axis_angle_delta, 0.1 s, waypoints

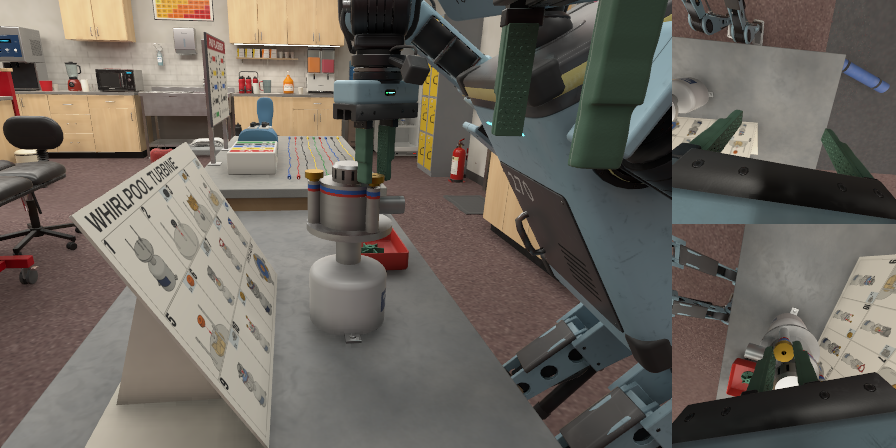R 375 95 251, -1 1 -100, 77 64 0, 25. L 294 417 348, 0 0 -100, 0 100 0, 110. Base. Camera 408 682 375, 3 -95 -32, -100 -4 1

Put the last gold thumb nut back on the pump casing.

right position: 0.2 0.0 -0.2; rotation: -0.03 -0.01 -1.00 20.7; gripper: 1.6
left position: 0.0 0.0 -0.1
base: 0.0 0.1 0.0
